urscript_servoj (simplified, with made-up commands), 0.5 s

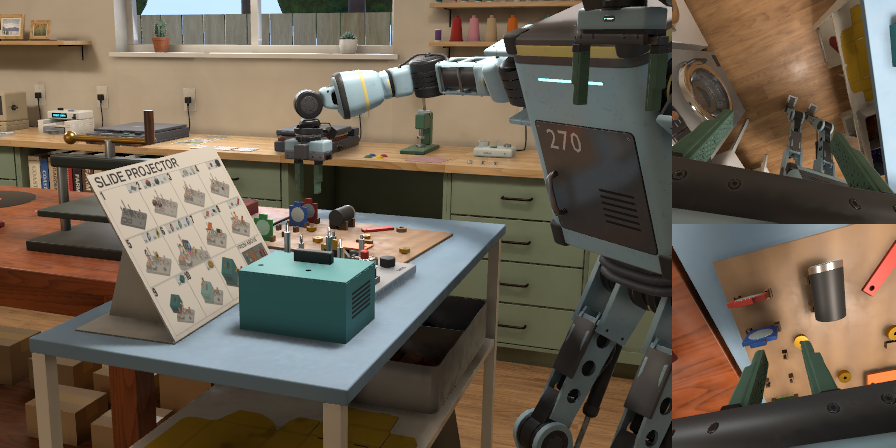R joints 84 90 -78 72 95 -77 -56, 350 -707 911, 0 1 -100, -61 79 1, 39. L joints 143 68 -86 122 -59 111 -110, 333 313 1198, 0 0 -100, 15 -99 0, 110. Torso joints 458. Base. Camera 1175 1206 1282, -42 -88 -22, -90 43 0
right: servoj([1.4643, 1.5688, -1.3585, 1.2513, 1.6604, -1.3377, -0.9816])
right: rq_move(165)
left: servoj([2.4970, 1.1783, -1.5039, 2.1376, -1.0344, 1.9355, -1.9233])
left: rq_move(0)
set_torso([0.458])
set_base([0.000, 0.000, 0.0000])

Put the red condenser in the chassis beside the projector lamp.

right: servoj([1.4453, 1.5219, -1.3428, 1.0028, 1.6944, -1.3501, -1.1890])
